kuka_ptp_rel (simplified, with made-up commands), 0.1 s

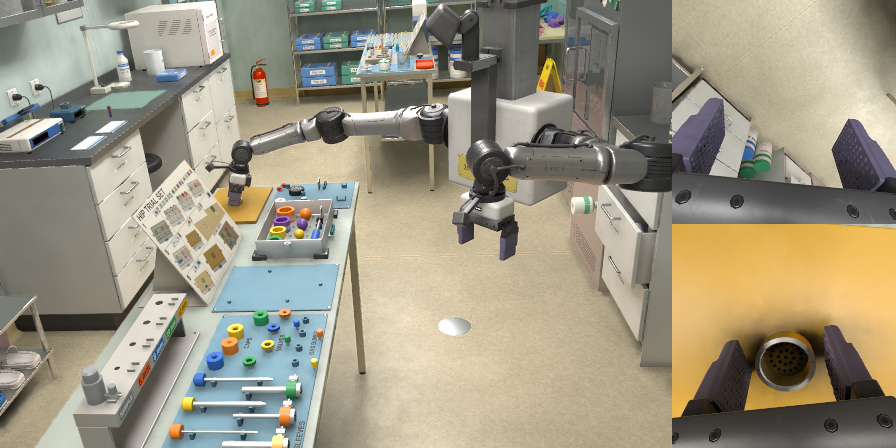R joints 78 73 -94 41 101 -59 -4, 471 -809 28, 27 -15 -95, -49 -87 0, 64. L joints 117 57 -104 95 105 -97 37, 525 358 264, 0 0 -100, 0 -100 0, 94. Torso joints 290. Base. Camera 1450 1110 864, -54 -73 -42, -78 62 -8

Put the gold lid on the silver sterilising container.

R: PTP_REL {A1 -0.06, A2 -0.03, A3 0.02, A4 -0.07, A5 0.05, A6 0.05, A7 -0.07}
R: GRIP(39.1)
